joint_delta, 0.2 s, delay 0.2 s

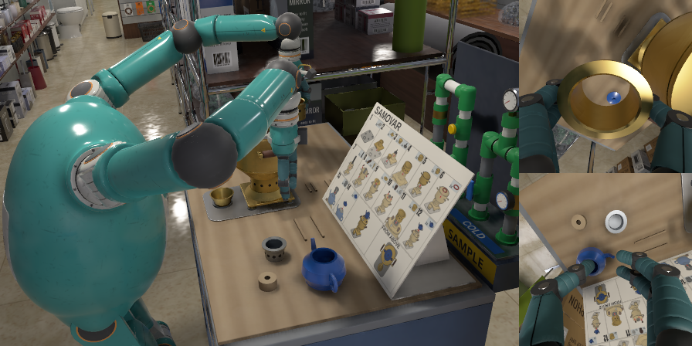R joints 124 93 -94 119 116 -91 -11, 362 -300 213, 0 0 -100, 50 87 0, 28, tips 0 -23 145, 12 22 146, -12 22 147. L joints 121 40 -94 59 -63 92 -114, 564 96 218, 0 0 -100, -92 -40 0, 70, tips 0 45 145, 12 -43 147, -12 -43 147. Torso joints 476. Base. Camera -4 -1137 727, 31 83 -46, 92 -38 -7

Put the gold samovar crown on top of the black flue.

R501501501501500499501501t500499500i500501500m500500500 L589493513493551575537485t500487499i500513499m500513499 B500500500
